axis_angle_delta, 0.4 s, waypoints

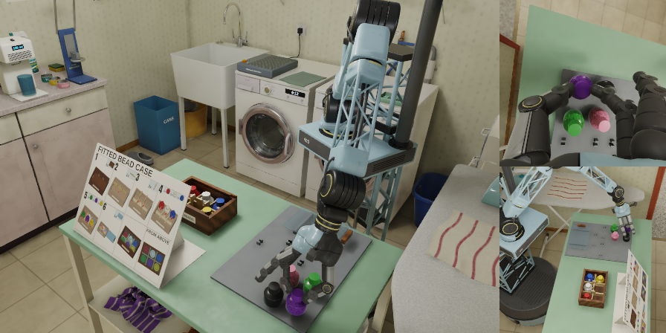R 636 514 913, 40 5 -92, 48 -86 16, 25, tips 0 -25 176, 30 96 176, 0 23 177, -30 96 176. Camera 1099 1036 1670, -45 -74 -51, -86 51 1

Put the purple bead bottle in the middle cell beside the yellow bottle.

position: 0.7 -5.4 6.2; rotation: -0.04 0.08 -1.00 4.0; gripper: 1.0; thumb: 0.0 0.8 -0.2; index: 0.0 -0.2 0.0; middle: 0.0 -1.0 -0.3; ring: 0.0 -0.1 0.1
